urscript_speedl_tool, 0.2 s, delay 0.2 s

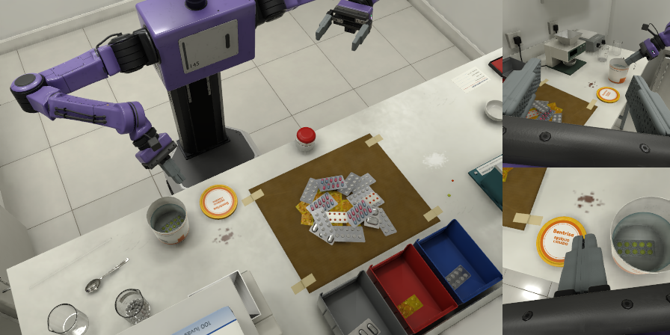R -196 1022 567, 55 69 -46, -64 0 -77, 1. L 229 807 871, -52 7 -85, -84 14 53, 94. Camera 1181, 0 86 51, 100 0 0

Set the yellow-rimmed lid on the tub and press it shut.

speedl(in_tool([-0.006, -0.015, -0.001, 0.07, 0.01, -0.02]), a=5) # right
rq_move(241) # right
speedl(in_tool([0.000, 0.000, 0.000, 0.00, 0.00, 0.00]), a=5) # left
rq_move(0) # left
